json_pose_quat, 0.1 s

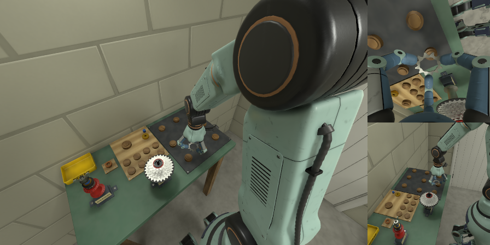R 327 -94 93, 1 0 -100, -56 83 -1, 46, tips 0 -31 133, 27 15 133, -26 15 133. Base. Camera 40 163 645, 57 -40 -71, -58 -82 0
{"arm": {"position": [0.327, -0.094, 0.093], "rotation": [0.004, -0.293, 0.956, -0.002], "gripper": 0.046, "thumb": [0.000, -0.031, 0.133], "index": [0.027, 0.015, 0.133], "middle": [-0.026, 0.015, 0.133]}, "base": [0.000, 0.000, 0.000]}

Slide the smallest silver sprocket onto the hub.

{"arm": {"position": [0.326, -0.051, 0.124], "rotation": [0.007, -0.272, 0.962, 0.001], "gripper": 0.030, "thumb": [0.000, -0.024, 0.130], "index": [0.017, 0.009, 0.128], "middle": [-0.017, 0.009, 0.128]}}
